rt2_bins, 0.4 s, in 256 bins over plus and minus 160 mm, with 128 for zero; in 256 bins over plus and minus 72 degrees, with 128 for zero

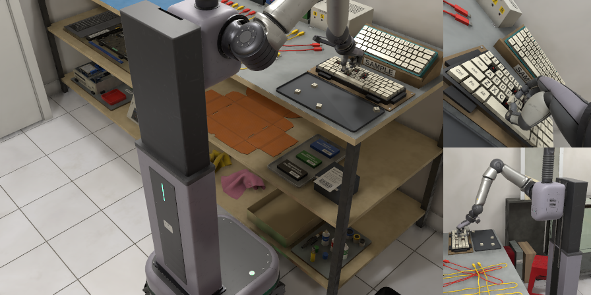R 539 -133 44, 0 0 -100, 100 -6 0, 5, tips 15 26 90, 15 51 91, 6 38 53, -8 35 47. Base. Camera -784 -1043 976, 50 60 -62, 75 -66 -4

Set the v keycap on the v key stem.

0 128 128 123 128 128 128 255 128 128 128 128 128 128 128 128 128 128 128 128 128 128 128
